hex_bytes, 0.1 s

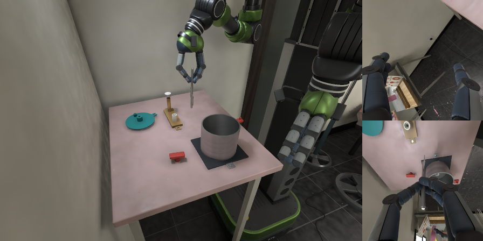R 28 244 606, 2 96 -28, 97 5 25, 0, tips 0 -9 144, 12 1 144, -12 7 147. L 218 283 264, -46 74 -49, 48 67 57, 126, tips 0 75 145, 12 -74 147, -12 -74 147. Camera 486, -2 57 82, 100 3 0

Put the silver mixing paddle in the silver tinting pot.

71E86E808800800800FFF800800800800800800800800800800800800800800800000800800800800800800800800800
